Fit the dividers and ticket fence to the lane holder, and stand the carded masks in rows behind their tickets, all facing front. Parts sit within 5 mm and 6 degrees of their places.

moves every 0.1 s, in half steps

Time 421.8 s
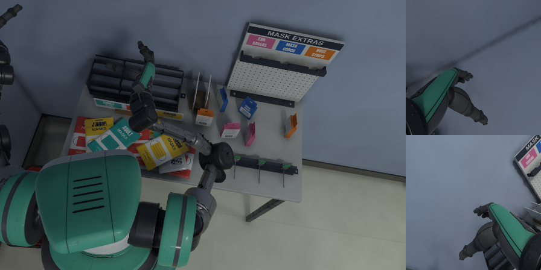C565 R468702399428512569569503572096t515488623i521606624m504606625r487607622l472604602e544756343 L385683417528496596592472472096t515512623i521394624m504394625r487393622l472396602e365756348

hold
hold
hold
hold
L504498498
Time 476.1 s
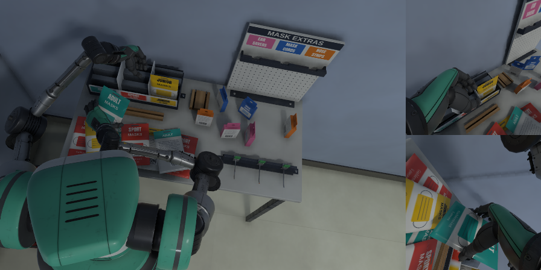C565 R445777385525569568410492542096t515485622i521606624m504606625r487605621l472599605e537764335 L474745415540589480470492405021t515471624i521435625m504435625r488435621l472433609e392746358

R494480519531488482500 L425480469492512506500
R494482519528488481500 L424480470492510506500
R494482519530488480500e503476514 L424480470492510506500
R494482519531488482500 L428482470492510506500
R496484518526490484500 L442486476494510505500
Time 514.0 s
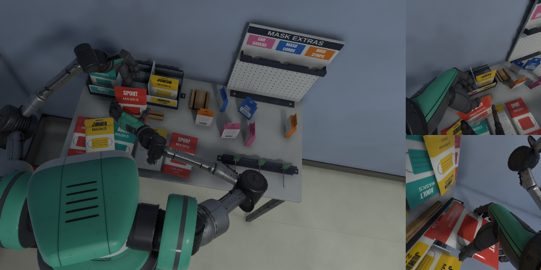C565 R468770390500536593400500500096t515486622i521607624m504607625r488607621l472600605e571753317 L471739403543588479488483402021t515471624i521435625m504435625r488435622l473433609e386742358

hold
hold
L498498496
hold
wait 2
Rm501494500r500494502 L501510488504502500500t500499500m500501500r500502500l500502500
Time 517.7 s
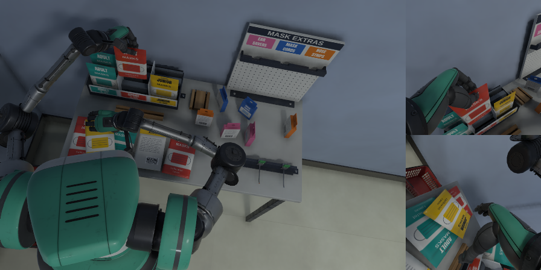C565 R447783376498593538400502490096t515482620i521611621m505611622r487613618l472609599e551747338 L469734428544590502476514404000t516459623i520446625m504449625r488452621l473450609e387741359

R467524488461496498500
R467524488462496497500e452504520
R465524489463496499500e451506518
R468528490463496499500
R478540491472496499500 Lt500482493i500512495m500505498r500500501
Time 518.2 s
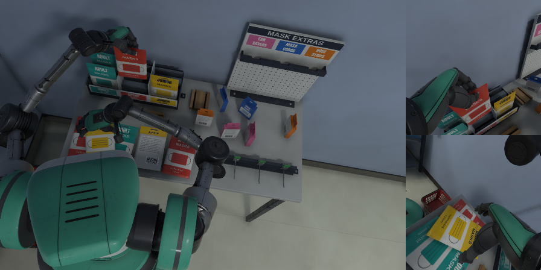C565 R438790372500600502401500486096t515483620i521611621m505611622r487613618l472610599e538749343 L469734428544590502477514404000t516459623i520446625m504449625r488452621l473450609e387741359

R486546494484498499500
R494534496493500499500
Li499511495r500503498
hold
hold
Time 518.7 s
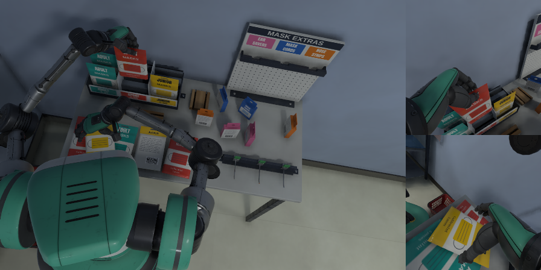C565 R436797371500600495401500485096t515483620i521611621m505611622r487613618l472610599e534752343 L469734428544590503477514404000t516459624i521446625m504449625r487452621l473450609e387741359

R503516501500498500500 L501506502499500503500
R504534503500496500500 L502516504498502505500
R503540501 L502532504498502505500
R502534499t500503502i500498502m499498502r500497502l500494504 L503548501499500503500e489516492
R500524500t500508504i500492504m499492503r500491503l500490506 L500564500
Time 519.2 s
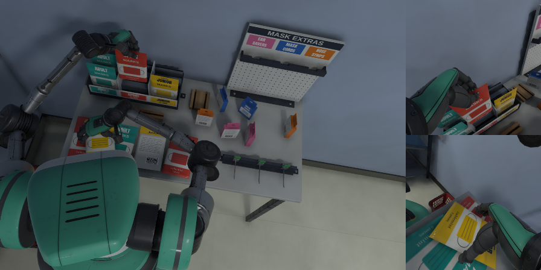C565 R437804371501600495401500483096t515483621i521612621m504611623r487612619l472608600e533756341 L469741429541591501475512404000t516459624i521446625m504449625r487452621l473450609e386743358

R500514500t500512504i500487504m500488503r500487503l501488507 L500572500
R499508498t500510502i500489502m500488501r500488501 L500566500
R502510499t500502501i500501500m500489501r500503500 L499554503
R504512500t500502501i500504499m500496501l500497501 L499544503
R504514500t500513504i500498501m500502501r500497501l499505498 L501538502
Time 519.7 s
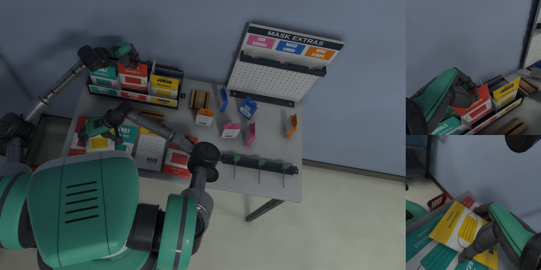C565 R436805371499600495401498483096t515483621i521608623m504605624r487608621l473596607e533756341 L469757429542591501476513404000t516459624i521446625m504449625r487452621l473450609e384750354

R504516498t500522506i499491503m500498502r500498501 L501538502t499483492r501501500
R502520499t500528506i499490503m500495502r500495501 L501538502
Rm500494502 L498540501
Ri500489503 L498538501
L499532503
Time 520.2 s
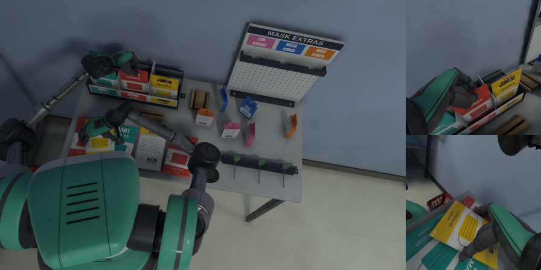C565 R437805371498600496401498483096t515485622i521607624m505607624r487606621l472601604e533757341 L469767428541591501476513404000t515459623i521446625m504449625r488451622l473450609e383755352

L497520504
L497510504
hold
hold
R502516499 L497506504t499491497i500506498m501503499
R501512497 L496508502t500501500i500501500m500501500r500501500
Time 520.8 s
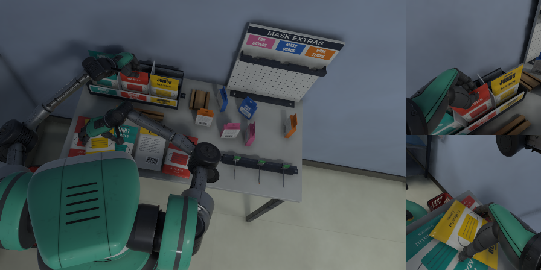C565 R437805371499600496401498483096t515486622i521607624m504607624r487606621l472601604e533757341 L469769429542591502476513404000t516460623i521446625m504449625r488452622l473450609e383756351

R499508498 Li500499500m500499500r500499500l500499500
R500502500 L499504503t499501500i500498500m500498500r500498500l500498500
R502482499 L499496503t499501500i500498500m500497500r500497500l500497500
R502458499501500497500 L500492500t499502500i500497500m500497500r500496500l500496500
R508440503509500500500e518468509 L499486498t500509500i500492500m500489500r500487500l500490500
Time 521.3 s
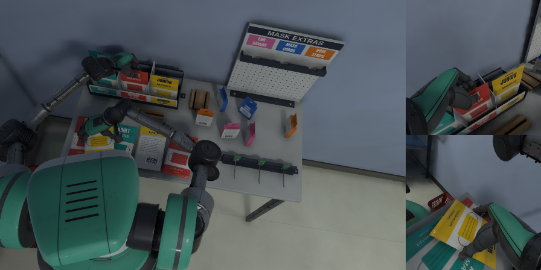C565 R437800372500600496401499483096t515486623i521607624m504607625r487607621l472601604e534755342 L469769429542591501476512404004t515463624i521442625m504445625r488447622l473446609e383756351

R517436507519502502500e532464506 L501480497r500489500l500487500
R523450510529504503500 L502470499t500506501m500492500r500492500l500490500
R527466513533504503500 L502464499r500495500l500494500
R530474514535502502500 L500458500
R530476514535502502500 L500456500
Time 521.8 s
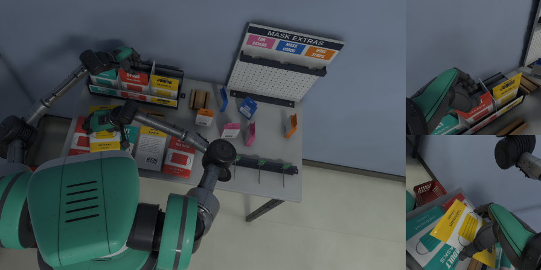C565 R444789376498597525401501486096t515487623i521607624m504607625r487606621l472601604e545748340 L469760429542591501476513404020t515471625i521436625m504435625r488435622l473433609e384753353

R529476512536504504500 L499456498e501476511
R529474512536504504500 L499456494497500499500
R530476514537502501500 L499462480493496499500t500501500
R530476514537502501500 L499468467487494497500
R530478514536504504500 L497470459487492496500
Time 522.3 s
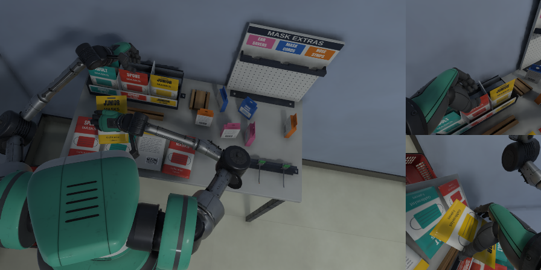C565 R452781381496583556401502490096t515487623i521607624m504607625r487606621l472601604e556747335 L469750424543590497479507402021t515471625i521436625m504435625r488435622l473433609e384748355

R528478515536504504500 L498474456485492497500
R528478515535504502500 L499476454483492498500
R530478514535504502500t499524505i499487504r501495502 L499476454483494498500
R530478514536504504500 L497476454485494497500
R528478515538504503500 L498476456485492497500
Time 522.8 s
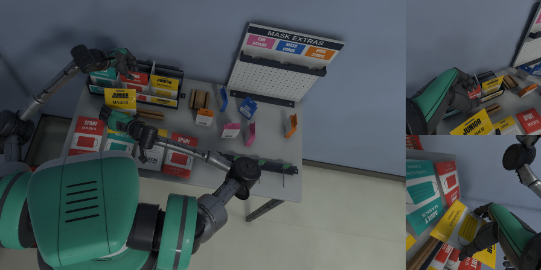C565 R459775386496560580400500494096t515486622i521607624m504607625r487606622l472601604e565749327 L469743411547588488486493401021t515471625i521436625m504435625r488435622l473433609e382747355

R528480515537502501500 L497478459486492498500
R528480515535502502500i500488503m500494500r500497501e522512468 L499480462486494498500
R524482512530504502500e518512473 L499484471488496499500e497490504
R518488509523502502500e510512477 L499490480493498499500
R510494506513502500500t501517501i500495501m500493501l501497501 L499494489
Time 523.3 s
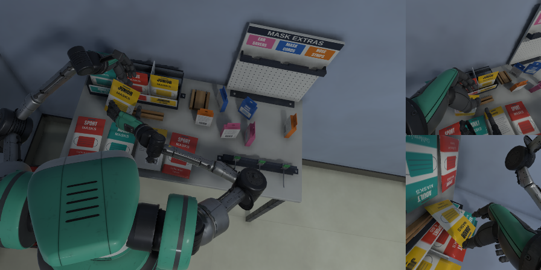C565 R466769390496537593400500496072t515509627i521591628m504601625r487603623l472601604e570753319 L468739403549585482491484402021t515471625i521436625m504435625r488435622l473433609e382745356

Rt501510500i500499500l501497502
Rt500485497i500509497m500496500r500498499l500501499
Rt500487497i500505497m500496500r500492499l500499501
Rt500487497i501503497m500496500r500491499l500498501
Rt500498499i501498498m500495500r500490500
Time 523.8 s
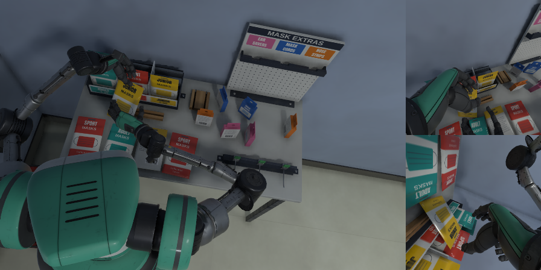C565 R466769391497536593400500497076t515501625i521592626m504593626r487594622l472598606e570754318 L468739403549585481491484402021t515471625i521436625m504435625r488435622l473433609e382744356

Rt500502500i500500499m500496500r500495500l500495502
Rt500502500m499500500r500497500l500494502
Rt500511500i500496500m500498499
Rt500497500i500501500m500503500r500503500l500501500
R496504505496504502500t500490500i500508500m500508500r500509500l500507497
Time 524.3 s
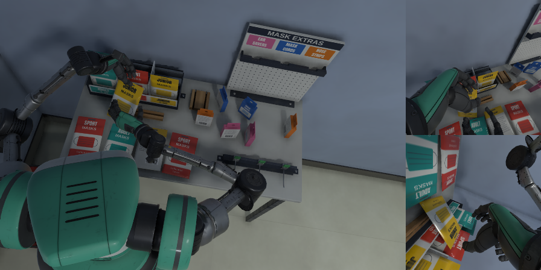C565 R466769391497536593400500497072t515504625i521591626m504592625r488592622l472594607e570754318 L468739403548585481491484402021t515471625i521436625m504435625r488435622l473433609e382744356

R491514509492510502500t500483499i500511500m500514500r500510500l500511495
R484524517486518503500t500483496i500516496m500516498r500516498l500513493
R480532522479522504500t500485494i500515494m500515495r500516495l500511493
R477536525478526505500m500510496
R477536525478526505500l500504497
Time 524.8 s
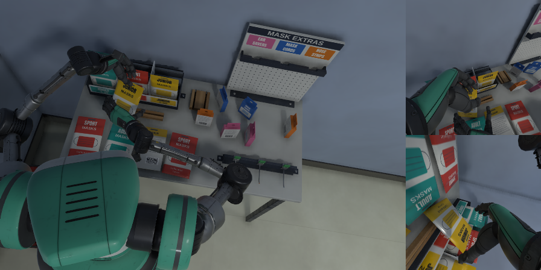C565 R461778396513551585401498517096t515481619i521613620m504613621r487614617l473606601e560760324 L468739403548586482491484402021t515471625i521436625m504435625r488435622l473433609e382744356

R476536524479526507500t502498499r500502499
R476536524479526507500
R479536524478526505500
R479536524478526505500t498499500l499504498
R480532522482522505500
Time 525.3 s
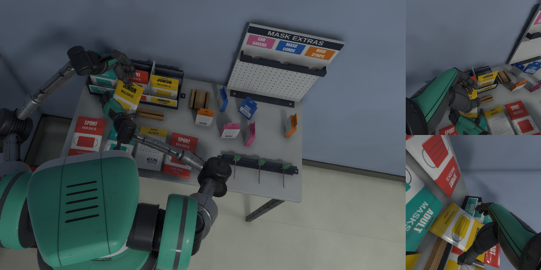C565 R456789402529568567409499540096t516480619i521614620m504614621r487615617l473609599e544766331 L468739403548586482491484402021t515471625i521436625m504435625r488435622l473433609e382744356

R484524517486516503500l499504497
R491514509492510502500
hold
hold
R502498499500500500500
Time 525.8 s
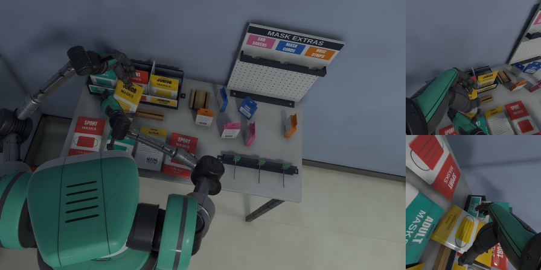C565 R454791403532571562411500546096t515479619i521614620m504614621r487615617l472612597e538767333 L468739403548585482491484402021t515471625i521436625m504435625r488435622l473433609e382744356

hold
R502502504
R507514514500498500500
R515522524
R516524526
R511520521
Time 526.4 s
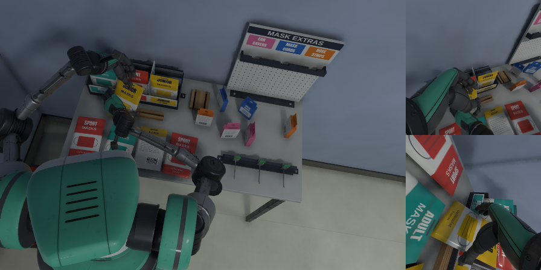C565 R457795408532572562411501545096t515479619i521614620m504614621r487615617l472612597e539767332 L468739403548585481491484402021t515471625i521436625m504435625r488435622l473433609e382744356

R505512511
hold
hold
Rt500507503i500496502m500496502r500497502l500497503
Rt500512505i500490505m500490504r500491505l500492506
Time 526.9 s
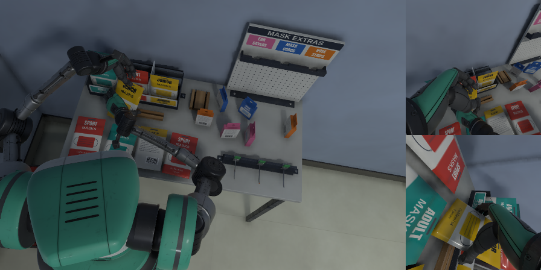C565 R457797409532572562411500545096t515483621i521611621m504612622r487613618l472610598e539767332 L468739403549585481491484402021t515471625i521436625m504435625r488435622l473433609e382744356

Rt500513505i500489505m500488504r500488504l500491506
Rt500499499i500501499m500489502r500488502l500490506
Rt501506502i500497501m500503499r500502499l500498501
Rt500515504i500495502m500504499r500499501
Rt499523505i500491503m500503499r500501501l500503498
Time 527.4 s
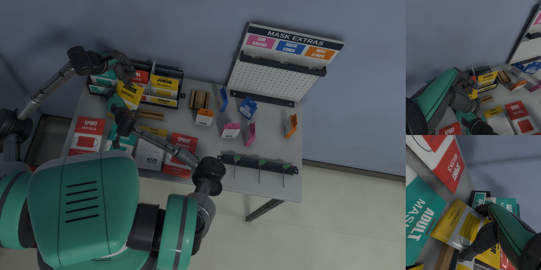C565 R457797409532571562411500545096t515485622i521610622m504608624r487608620l473601604e539767332 L468739403548585481491484402021t515471625i521436625m504435625r488435622l473433609e382744356

Rt499521505i500490504m500497501r500495502
Rt500518504i499488504m500496501r501499500
Rr501498501l499501499
hold
hold
R505486493i500489503l499503499
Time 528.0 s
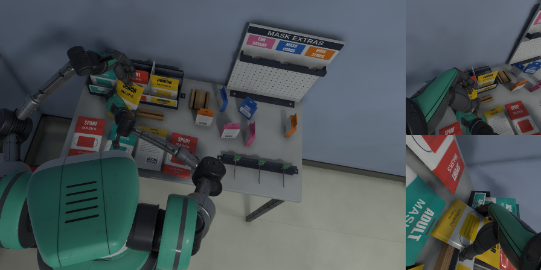C565 R457796409532571562411500545096t515486622i521610622m504607624r488609621l473600605e539767332 L468739403549585482491484402021t515471625i521436625m504435625r488435622l473433609e382744356

R508468480t500517504i500490503m500498500r500497501
R508450467t499516503e521484502
R509442457502498499500t499515503l500502499
R512446458510488497500l500502499
R516456465518480495500t499513503
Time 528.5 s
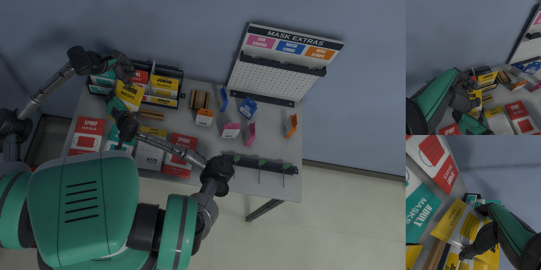C565 R460784400529568568408499540096t515487622i521610622m504608624r488609621l472604602e546764331 L468739403549585481490484402021t515471625i521436625m504435625r488435622l473433609e382744356

R516466474522476495500
R516472478524472494500
R516474483524472494500r500497501l500499500
R516474483524472494500
R516476483526472493500l500501499
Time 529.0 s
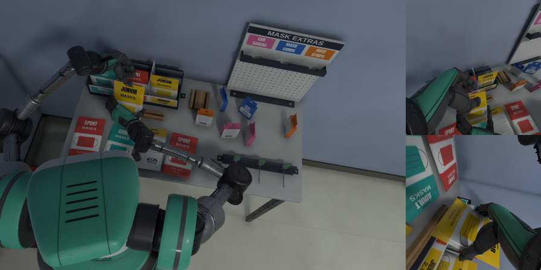C565 R464775395511549586401497515096t515486622i521610622m504607624r488608621l472603602e560760324 L468739403549585481491484402021t515471625i521436625m504435625r488435622l473433609e382744356

R516476483526472493500l500504498
R513480486520476494500
R511484490514482497500
R504492495508490498500r500498500l500498501
R502498499
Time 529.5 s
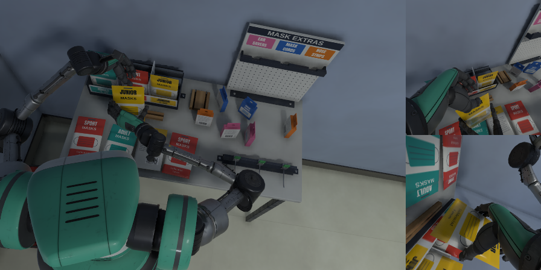C565 R466771393498536593400500498096t515486622i521610622m504607624r488608621l472606601e569755318 L468739403549585481491484402021t515471625i521436625m504435625r488435622l473433609e382744356

hold
Rt500514503i499490503r500499500l500501499
L499502498t500499500r500502500l500502500
L500512496500498500500t500494499i500502500m500502500
L501526493499496498500t500497500m500503500r500502500l500502500
L500534491499496498500t500495500i500505500m500505500r500505500l500505500
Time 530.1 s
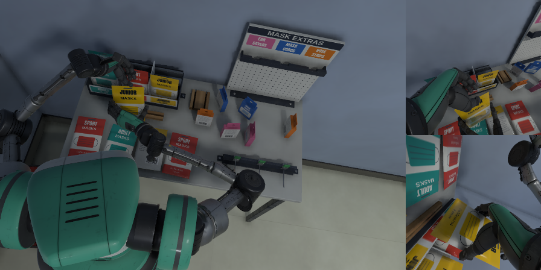C565 R466771393498536593400500498096t515487622i521610622m504608624r487609620l472606601e569755318 L468742402549585482492484402016t515468624i521437625m504437625r488436622l473435609e381746355

L500536491i500505500m500505500r500505500l500505500
L501534488t500496500i500505500m500506500r500506500l500505500
L501530488t500496500i500505500m500506500r500506500l500505500
L501518493t500496500i500505500m500506500r500506500l500505500
L501510497t500495500i500505500m500506500r500506500l500505500
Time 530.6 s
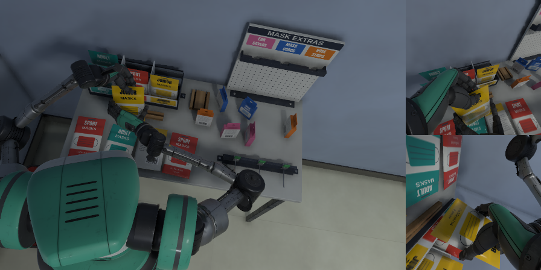C565 R466771393498536593400500498096t515487622i521610622m504608624r487609620l472606601e569755318 L469750400550585482493484402002t515463625i521445626m504446626r488446622l472443609e379751352

Lt500495500i500505500l500504500
Rt499512503r500499500 Lt500495498i499503498m500501499r500505500l500505500
Lt501488495i499507497m501502498
Lt502480491i499511495m501504497
Rt500509503i500492503m500498501r500501500 Li499512495r501503498
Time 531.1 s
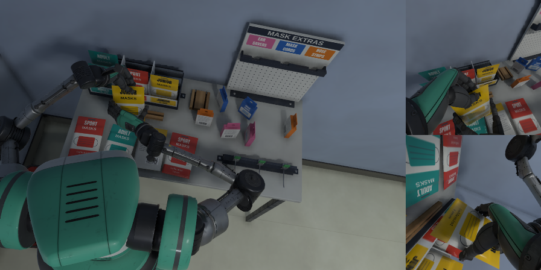C565 R466771393498536593400500498096t515486622i521609622m504607624r487609620l472606601e569755318 L469750400549585482493484402000t516459624i521446626m504448625r487451623l472449609e378751352

R500498500t500503501i500498501m500499500r500501500 L500498500t501481492i499513495m500506497r501505498l500502500
R500496500t501500500i500501500m500501500 L500496500
R500494500t500500499i500501499m500502499r500501499l500502499 L499494498r501504498
R503494496t500499499i500501499m500502499r500502499 L499492503
R509494482494500501500m500502499r500501499l500502499 L500488518
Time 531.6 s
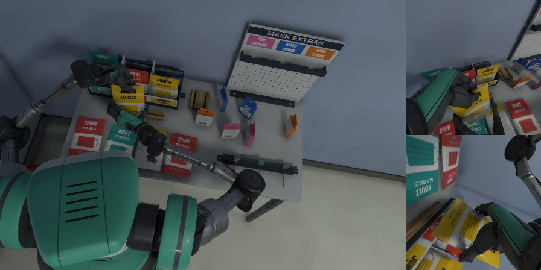C565 R467770392498537593400500498096t515484621i521612621m504610623r487611619l472608600e569755318 L469749401550585482493484402000t516459624i521446626m504449625r488452622l472451609e379751352

R519498468487502502500m500501499 L504482534503500501500
R534508465477504503500 L524462533510504502500
R547518469466504504500t500499500 L544442525518506500500i499513494m500504498r500501499
R555520472461504502500t500499499i500499500m500501500r500501500 L561432509527508500500
R555522472461504502500t500499499l500501499 L568430497531510500500
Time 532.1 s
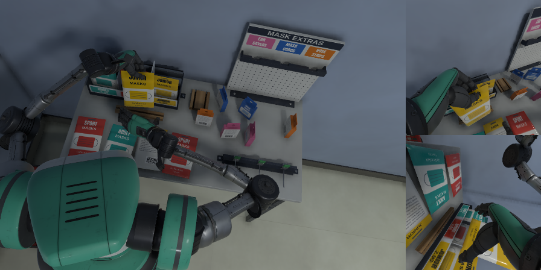C565 R478775383500560580400498502096t515483620i521612621m504611622r487612619l472609599e577747311 L479736407548587493487499401000t516459624i522446625m503449625r488452621l472451609e387744358

R553522473462506504500m500501500 L572428492533512499500
R552524473462506504500m500501500 L571430493532510497500
R554524474461506502500 L568434505529510496500
R555524476461506502500 L565442525526510498500
R554526474461504502500 L549462556515506499500e543464509
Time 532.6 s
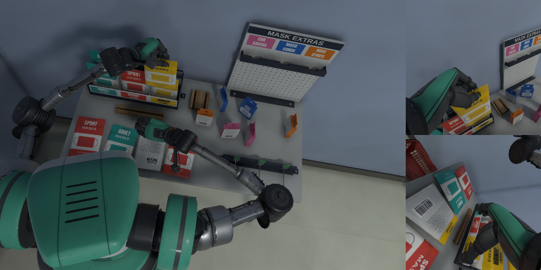C565 R492782375501584554400496508096t515483620i521611621m504612623r487612619l472610598e584738302 L497719411550586510478524406000t516459624i522446625m503449625r488452621l472451609e401735362

R552526475461504502500 L529484582504502500500e537468506
R552526475461506502500 L515502596497500499500e538474503
R553526477461506502500 L510514594493500499500
R554526474462506504500 L507540571491500500500
R554526474462506504500 L504562543489498501500
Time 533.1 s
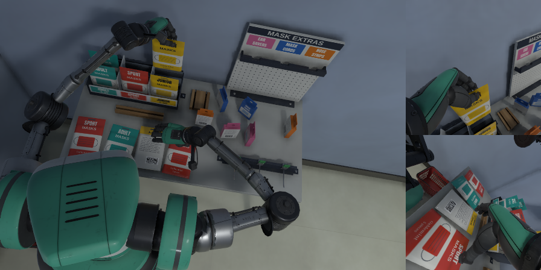C565 R507790367500598521401497514096t515483620i521611621m504612623r487612619l472610598e587734295 L501724433549587505477519405000t516459624i522446625m503449625r488452621l472451609e411729363

R554528474461506502500 L501568524489498501500
R550530474461504502500 L498554514491498500500
R537542481471504501500 L497532508
R523550488483502502500 L499510503
R512534494491500500500
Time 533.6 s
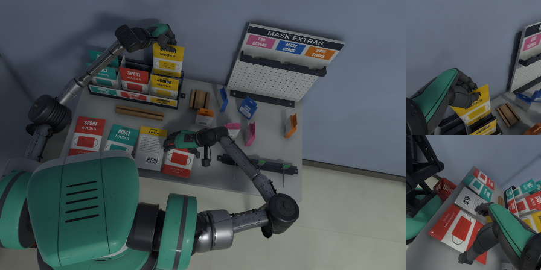C565 R517800361498600495401499517096t515483620i521611621m504612623r487612619l472610598e587735294 L501734435548587501478514404000t516459624i522446625m503449625r488452621l472451609e413733363

hold
Lt499481492
hold
hold
hold
R497514495500504500500 L499522498502502499500
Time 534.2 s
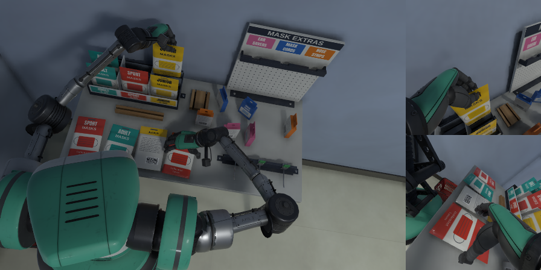C565 R517800361499600495401500517096t515483620i521611621m504612623r487612619l472610598e587736294 L501734435548587501478514404000t516459624i522446625m503449625r488452621l472451609e413733363

R495530491 L499548498504504498500
R496536493 L497566499
R496532497500502500500t500501501i500499501m500497501r500497502l500497502 L496568502
R500522500t500507504i500493504m500491503r500492503l500493505 L497560504e486528494
R502514499t500510504i500489504m501500500r500488502l500490506e500498504 L500546500
